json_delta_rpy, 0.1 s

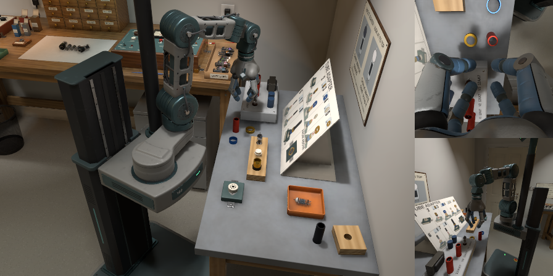R 155 452 151, 0 1 -100, -93 37 1, 42, tips 0 -31 158, 30 0 158, 0 30 157, -30 0 158. Base. Camera 738 -708 942, -43 66 -61, 84 54 -1

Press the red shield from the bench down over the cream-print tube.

{"arm": {"position": {"x": -1.6, "y": -15.1, "z": -12.5}}}
